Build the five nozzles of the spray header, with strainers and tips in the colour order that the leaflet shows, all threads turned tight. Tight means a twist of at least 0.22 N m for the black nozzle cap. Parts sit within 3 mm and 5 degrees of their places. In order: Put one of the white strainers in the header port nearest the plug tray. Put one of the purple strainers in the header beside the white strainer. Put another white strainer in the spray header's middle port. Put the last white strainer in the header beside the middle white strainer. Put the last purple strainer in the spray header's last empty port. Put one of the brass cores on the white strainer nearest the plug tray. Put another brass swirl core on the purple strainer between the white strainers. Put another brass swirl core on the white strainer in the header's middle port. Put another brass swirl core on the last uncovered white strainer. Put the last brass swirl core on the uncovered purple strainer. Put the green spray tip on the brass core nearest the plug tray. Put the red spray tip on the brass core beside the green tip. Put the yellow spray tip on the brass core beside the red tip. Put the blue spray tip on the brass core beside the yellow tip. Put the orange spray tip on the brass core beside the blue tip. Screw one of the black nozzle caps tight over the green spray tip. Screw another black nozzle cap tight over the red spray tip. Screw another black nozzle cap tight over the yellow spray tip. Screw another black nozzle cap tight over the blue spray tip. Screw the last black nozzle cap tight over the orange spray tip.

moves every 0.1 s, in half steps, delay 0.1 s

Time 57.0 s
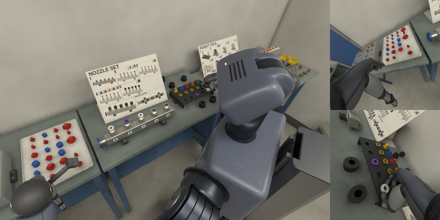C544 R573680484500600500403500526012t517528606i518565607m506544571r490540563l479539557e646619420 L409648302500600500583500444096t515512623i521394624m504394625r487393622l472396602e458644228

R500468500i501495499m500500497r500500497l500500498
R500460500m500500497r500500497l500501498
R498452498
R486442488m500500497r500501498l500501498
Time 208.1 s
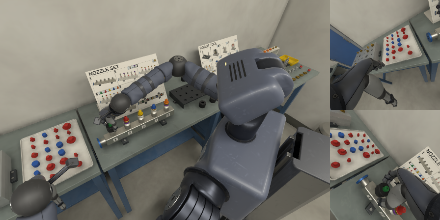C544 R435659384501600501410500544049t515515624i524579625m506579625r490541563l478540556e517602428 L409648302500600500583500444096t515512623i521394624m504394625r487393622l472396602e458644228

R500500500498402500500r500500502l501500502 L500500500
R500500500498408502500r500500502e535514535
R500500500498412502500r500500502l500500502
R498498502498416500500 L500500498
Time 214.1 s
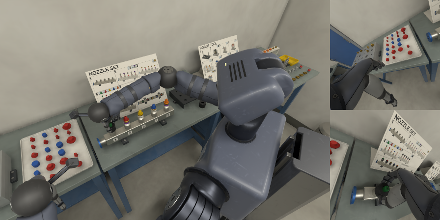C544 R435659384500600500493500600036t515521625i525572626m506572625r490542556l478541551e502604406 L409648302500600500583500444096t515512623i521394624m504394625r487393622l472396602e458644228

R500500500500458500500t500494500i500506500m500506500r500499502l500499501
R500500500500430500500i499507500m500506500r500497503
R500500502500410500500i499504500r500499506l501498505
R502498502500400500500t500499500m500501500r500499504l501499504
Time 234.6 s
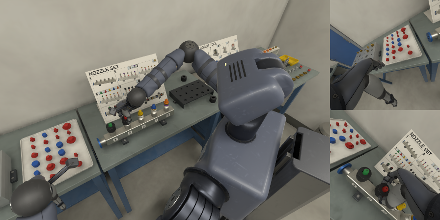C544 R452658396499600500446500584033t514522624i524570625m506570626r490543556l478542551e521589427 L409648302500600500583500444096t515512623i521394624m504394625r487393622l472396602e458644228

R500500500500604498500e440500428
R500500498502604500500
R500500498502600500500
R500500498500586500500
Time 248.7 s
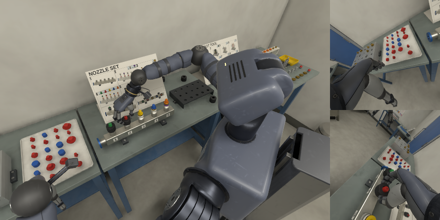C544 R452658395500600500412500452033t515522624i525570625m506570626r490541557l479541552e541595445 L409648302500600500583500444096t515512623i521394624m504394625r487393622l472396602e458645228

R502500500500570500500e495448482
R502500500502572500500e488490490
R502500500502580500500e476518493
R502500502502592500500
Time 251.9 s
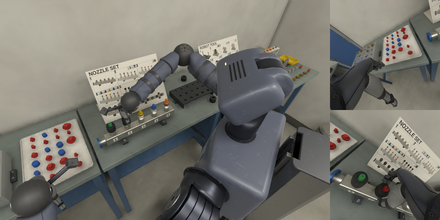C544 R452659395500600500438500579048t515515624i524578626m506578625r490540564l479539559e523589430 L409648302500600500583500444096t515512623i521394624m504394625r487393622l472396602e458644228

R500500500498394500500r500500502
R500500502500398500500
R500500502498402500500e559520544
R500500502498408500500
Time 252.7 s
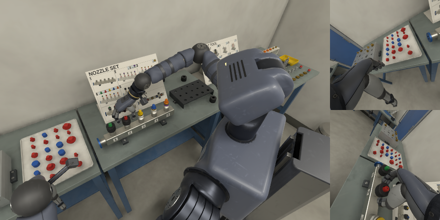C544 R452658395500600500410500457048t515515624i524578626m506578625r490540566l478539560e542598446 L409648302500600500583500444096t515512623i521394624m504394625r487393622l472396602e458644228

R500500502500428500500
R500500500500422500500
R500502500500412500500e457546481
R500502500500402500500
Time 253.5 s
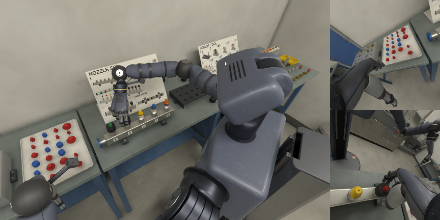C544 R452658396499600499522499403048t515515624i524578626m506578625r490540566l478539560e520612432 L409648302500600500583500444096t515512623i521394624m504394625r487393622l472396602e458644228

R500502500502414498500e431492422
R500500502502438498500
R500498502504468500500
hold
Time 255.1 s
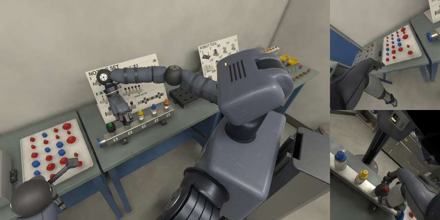C544 R452658396500600500560500420036t515521625i524571625m507572625r490540566l479539560e511611421 L409648302500600500583500444096t515512623i521394624m504394625r487393622l472396602e458644228

R500500500500546500500t502521495i498491498m499491497
R500500500500574500500r500500497e556500562
R500500500500596502500t502520495i499489498m499490497r500500497l501500497
R500500500500606502500i499489498
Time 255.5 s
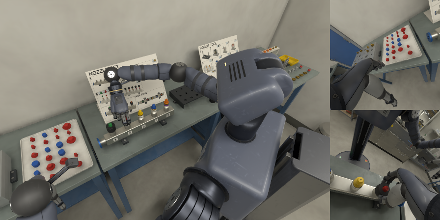C544 R452659396500600501515501401033t515523624i524570625m506571625r490540562l479539557e521612433 L409648302500600500583500444096t515512623i521394624m504394625r487393622l472396602e458644228

R500500500498608502500r500500497e584484567
R500500500498608500500r500500497l500500498
R500500500500606500500e569448538
R500500500500594502500t501520495r500501497l500500498e551436520
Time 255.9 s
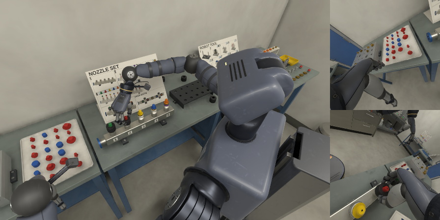C544 R452659395501600501440501420033t515522624i524570625m506571625r490540559l479539554e537606445 L409648302500600500583500444096t515512623i521394624m504394625r487393622l472396602e458644228

R500500502500580502500
R500500502500572502500
R498500502500570500500t502520495m500490497r499501499l500501499e503430484
R500500502500570500500e495446482 L500500502
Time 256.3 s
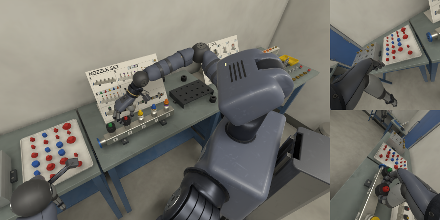C544 R452659395500600500407500463033t514523624i524570625m506571625r490541557l479540552e541592444 L409648301500600500583500444096t515512623i521394624m504394625r487393622l472396602e458644228

R500500502500572500500e490488490
R500500502500584500500r500502499l500501499e478522495
R500500502500596500500
R500500502500604500500
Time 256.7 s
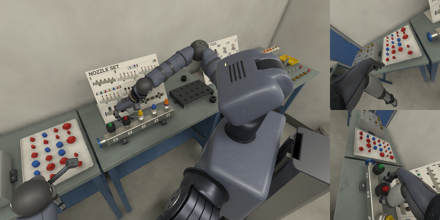C544 R452659395500600500402500522033t515523624i524570625m506571625r490542556l478541551e536592441 L409648302500600500583500444096t515512623i521394624m504394625r487393622l472396602e458644228

R500500502500608500500
R500500502500610500500e424488436
R500500502500608500500 L500498500
R500500500502608498500e430494426
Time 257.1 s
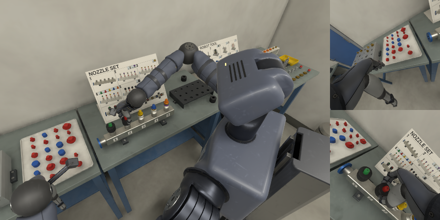C544 R452659395499600499447500585033t515522624i524570625m506571625r490543556l478541551e522590429 L409648302500600500583500444096t515512623i521394624m504394625r487393622l472396602e458644228

R502500500502608498500e436500426
R502500502502608500500
R502500502500606500500e452518439
R502500500500592500500
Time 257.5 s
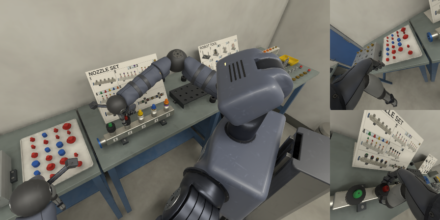C544 R452659396500600500524500597033t515522624i524570625m506571625r490543556l478541551e510592415 L409648302500600500583500444096t515512623i521394624m504394625r487393622l472396602e458644228

R502500500500574500500e471544473
R502500500500544500500
R502500500500518500500e494522498
hold
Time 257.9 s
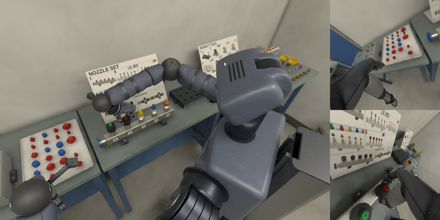C544 R452659396500600500557500582033t515522624i524570626m506571625r490543556l478541551e506598411 L409648302500600500583500444096t515512623i521394624m504394625r487393622l472396602e458644228

hold
R502500500500496500500t502517496i498492498m500492498 L502500500
Rt501507499i499496499m500497499
Rt500499500i500501500m500501500
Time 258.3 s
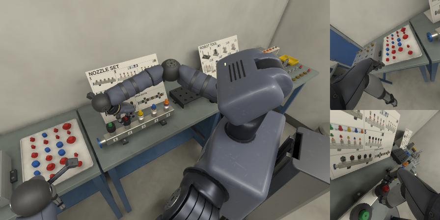C544 R452659396500600500556500583034t515522624i524570626m506571625r490543556l478541551e506599411 L409648302500600500583500444096t515512623i521394624m504394625r487393622l472396602e458644228

R502500500500494500500t500498500i500502500m500502500
R500500500500476500500t500497500i500503500m500503500
R500500500500454500500t499497500i500504500m500504500e516458509
R500498500500426500500t499494500i500507500m500505500r500499504l500500502e528432515
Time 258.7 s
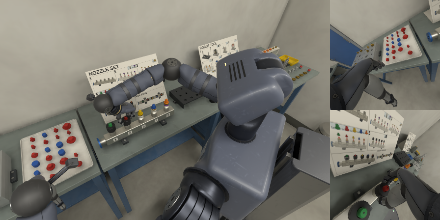C544 R452659395500600500541500591040t515519625i524573626m506574625r490543556l478541551e508595413 L409648302500600500583500444096t515512623i521394624m504394625r487393622l472396602e458644228

R502498502500404500500t500496500i500505500l500499503e541438533
R502498500498394500500r500498507l501498506
R500500502498392500500
R500500502500392500500r500500504l500500503
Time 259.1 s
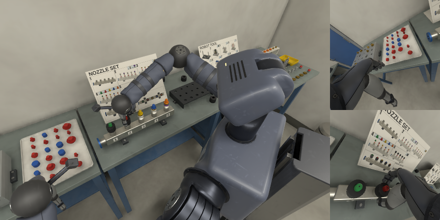C544 R452659396500600500468500595048t515515625i524578626m506578625r490541562l479539556e518586423 L409648302500600500583500444096t515512623i521394624m504394625r487393622l472396602e458644228

R500500500500392500500r500500502l500500502
R500498498500394500500r500500502l500500502
R502498500498394500500e574514564
R500498502498400502500
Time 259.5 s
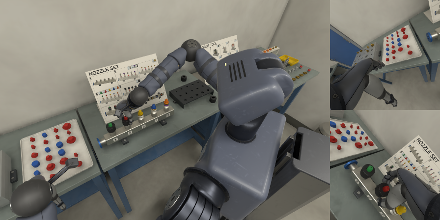C544 R452659395501600500410501544049t515515625i524578626m506578625r490541565l478539559e532588437 L409648302500600500583500444096t515512623i521394624m504394625r487393622l472396602e458644228

R500498502498406502500r500499501l501500501
R500500502498414500500e541520531
R498500502498424500500
R496500502498430500500e514518514
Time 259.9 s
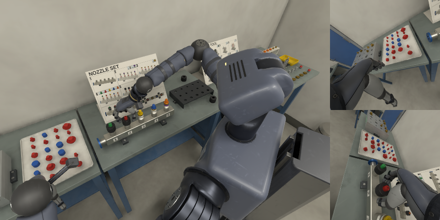C544 R452659395501600501402501481049t515515625i524578626m506578625r490540566l479539560e541592444 L409648302500600500583500444096t515512623i521394624m504394625r487393622l472396602e458644228

R498500502498432500500
R498500502500430502500
R500500502500428500500
R500500502500422500500
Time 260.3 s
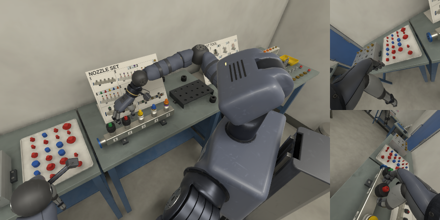C544 R452659396500600500419500441049t515515625i524578626m506578625r490540566l479539560e541598446 L409648302500600500583500444096t515512623i521394624m504394625r487393622l472396602e458644228

R500502500500410500500e453554481
R500502498500402500500
R498500498500396500500e422530450
R500500500500392500500
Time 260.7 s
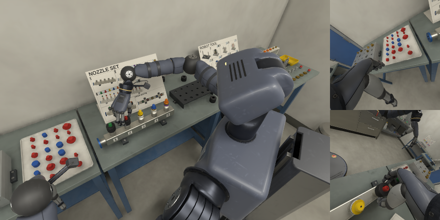C544 R452659396500600500482500402049t515515625i524578626m506578625r490540566l479539560e529611439 L409648302500600500583500444096t515512623i521394624m504394625r487393622l472396602e458644228

R500500500500390500500e411506423
R500500498502398500500
R500498498502414500500
R500500500502438498500
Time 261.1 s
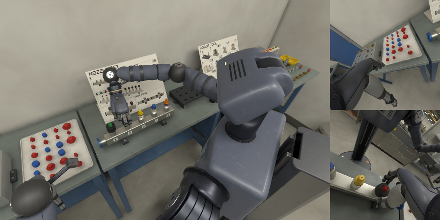C544 R452659395499600499552499415049t515515625i524578626m506578625r490540566l479539560e513612424 L409648302500600500583500444096t515512623i521394624m504394625r487393622l472396602e458644228

R500500502504468498500
hold
hold
hold
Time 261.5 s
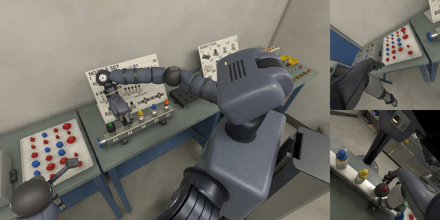C544 R452659395500600500564500423049t515515625i524578626m506578625r490540566l479539560e510612420 L409648302500600500583500444096t515512623i521394624m504394625r487393622l472396602e458644228

hold
R500500500500502500500t500503500i500497500m500497500
Rt500505500i500494500m500495500
R502500500500502500500t500505500m500495500
R500500500t500505500i500494500m500495500
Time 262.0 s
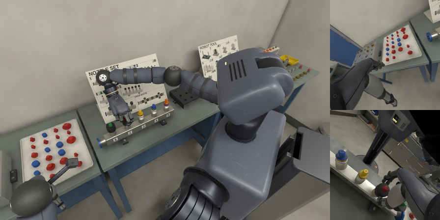C544 R452659395500600500563500422040t515518625i524573626m506574625r490540566l479539560e510612420 L409648302500600500583500444096t515512623i521394624m504394625r487393622l472396602e458644228

R500500500500502500500t500505500i500494500m500495500
Ri500494500m500495500
R500500500500504502500t500501500i499498500m500499500
R500500502500508502500t500509499i499496499m500497499r500500499l500500499e506496510
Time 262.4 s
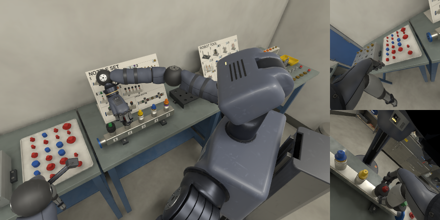C544 R452659395500600500562500421036t515520625i524570626m506570626r490540566l479539560e510612421 L409648302500600500583500444096t515512623i521394624m504394625r487393622l472396602e458644228

R500500502500524500500t501517496i498492497m500494497r500500497l500500497e519494521
R500500500500546500500t502522494i499489497m500490496
R500500500500574500500r500500497
R500500502500596500500t503521494i499488497m499490497r500500497l501500498e574498576
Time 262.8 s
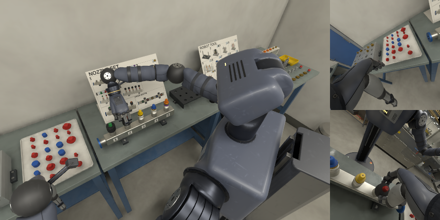C544 R452659395500600501533501406033t515522624i524570625m507570625r490540563l479539557e517612429 L409648302500600500583500444096t515512623i521394624m504394625r487393622l472396602e458644228

R502500502500606500500t503521495l501501498
R502500502500608502500r500500497l501501498
R500500502498606502500r500500497l500500498e582474555
R500500500498604502500e569446538
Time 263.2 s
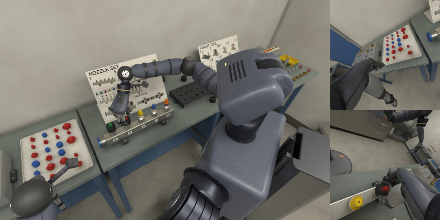C544 R452659395501600501457501410033t515522624i525570625m506570625r490540560l479540554e534608443 L409648302500600500583500444096t515512623i521394624m504394625r487393622l472396602e458644228

R500500500500592502500r500501497l500500498
R502498500500580502500e530428503
R500500500500572500500
R500500500500570500500r499501499l500501499
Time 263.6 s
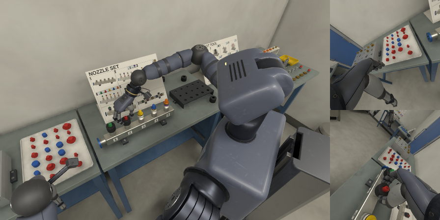C544 R452659395500600500413500451033t515522624i525570625m506570625r491541557l479540552e541594445 L409648302500600500583500444096t515512623i521394624m504394625r487393622l472396602e458644228

R502498500500568500500
R502500500500568500500e492474486
R502500500502578500500i498488497m500490497r500502499l500501499e480516495
R500500500502590500500
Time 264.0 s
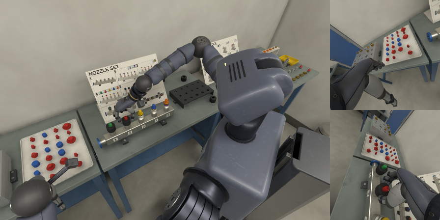C544 R452659395500600500400500501033t514522624i525570625m506570625r490541557l478541552e539588442 L409648302500600500583500444096t515512623i521394624m504394625r487393622l472396602e458644228

R500500500500600500500
R500498500502604500500
R500500500502608500500e426488438
R500500500502610498500
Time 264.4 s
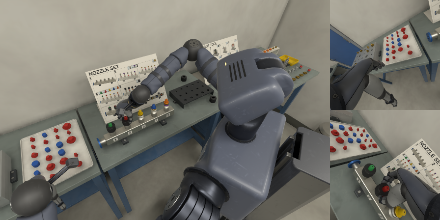C544 R452659396499600499427500568033t514522624i524570625m506570625r490543556l478542551e527587433 L409648302500600500583500444096t515512623i521394624m504394625r487393622l472396602e458644228

R500498500502602498500
R502498500502590498500t506521495e444508442
R502498500500574500500e458498447
R502498500500560500500t510521495
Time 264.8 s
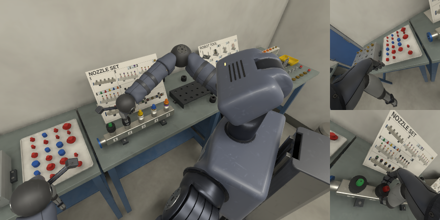C544 R451659395500600500484500599033t510522624i525569625m507571625r490543556l478542551e515588420 L409648302500600500583500444096t515512623i521394624m504394625r487393622l472396602e458644228

R504498500500550498500
R506500500500542498500t511521495i497490498m499487496e481506477
R506500500500528500500
R506498500500514500500t512521495i497491498
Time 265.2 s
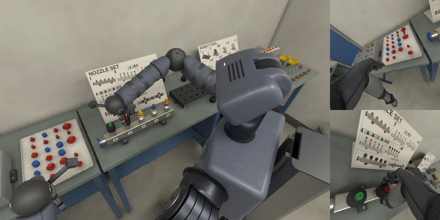C544 R451659396499600500512500599033t511522624i525568625m507572626r490543556l478542551e511589415 L409648302500600500583500444096t515512623i521394624m504394625r487393622l472396602e458644228

hold
R504500500500502498500t513522494
hold
Rt507511498i498495499m499494498
